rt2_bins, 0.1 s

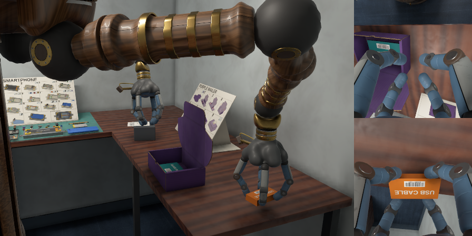R 622 -368 63, 0 -1 -100, 67 -74 1, 67, tips 0 -43 179, 42 -1 178, -1 44 178, -44 1 179. L 551 198 178, -9 -33 -94, -51 83 -24, 40, tips 0 30 179, 30 0 179, 0 -30 179, -30 0 179. Base. Camera -121 -951 538, 56 79 -25, 81 -58 1

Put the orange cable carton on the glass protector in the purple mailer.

0 112 136 132 128 129 141 188 128 128 128 128 128 128 128 128 128 128 128 128 128 128 128 128 128 128 203 128 128 128 128 128 128 128 128 128 128 128 128 128 128 128
